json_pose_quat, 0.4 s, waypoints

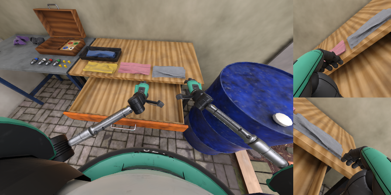R 533 -199 853, 42 0 -91, 91 0 42, 85, tips 15 -3 124, 21 97 126, 4 97 125, -13 97 122, -28 98 106. L 462 61 866, 36 -1 -93, -93 1 -36, 85, tips 15 3 125, 21 -97 125, 4 -97 125, -13 -97 122, -27 -96 106. Base. Head 7 53. Camera 96 9 1364, 56 7 -83, 12 -99 -1
{"right": {"position": [0.533, -0.199, 0.853], "rotation": [0.152, 0.690, 0.692, 0.150], "gripper": 0.085, "thumb": [0.015, -0.003, 0.124], "index": [0.021, 0.097, 0.126], "middle": [0.004, 0.097, 0.125], "ring": [-0.013, 0.097, 0.122], "little": [-0.028, 0.098, 0.106]}, "left": {"position": [0.462, 0.061, 0.866], "rotation": [0.130, -0.692, 0.697, -0.133], "gripper": 0.085, "thumb": [0.015, 0.003, 0.125], "index": [0.021, -0.097, 0.125], "middle": [0.004, -0.097, 0.125], "ring": [-0.013, -0.097, 0.122], "little": [-0.027, -0.096, 0.106]}, "base": [0.000, 0.000, 0.000], "head": [0.120, 0.921]}

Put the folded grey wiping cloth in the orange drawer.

{"right": {"position": [0.636, -0.203, 0.834], "rotation": [0.136, 0.694, 0.695, 0.130], "thumb": [0.015, -0.004, 0.124], "middle": [0.004, 0.096, 0.125], "ring": [-0.013, 0.096, 0.122]}, "left": {"position": [0.620, 0.021, 0.843], "rotation": [0.127, -0.693, 0.698, -0.130], "index": [0.021, -0.097, 0.126], "ring": [-0.013, -0.098, 0.122], "little": [-0.027, -0.097, 0.106]}}
